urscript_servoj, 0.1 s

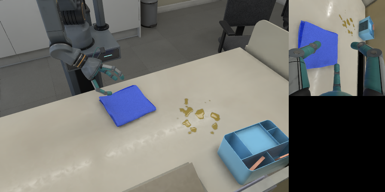R joints 19 35 142 84 59 -125, 458 65 148, 41 66 -62, 91 -26 32, 86, tips 0 -54 147, 43 25 147, -43 25 147. Torso joints 498. Camera 1159 -114 768, -65 29 -70, 42 91 0
servoj([0.3314, 0.6038, 2.4715, 1.4652, 1.0335, -2.1864])
rq_move(101)
set_thumb([0.000, -0.054, 0.147])
set_index([0.043, 0.025, 0.147])
set_middle([-0.043, 0.025, 0.147])
set_torso([0.498])

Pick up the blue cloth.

servoj([0.1053, 0.6199, 2.4388, 1.7396, 0.7606, -2.1224])
rq_move(86)
set_thumb([0.000, -0.055, 0.146])
set_index([0.048, 0.028, 0.146])
set_middle([-0.048, 0.028, 0.146])
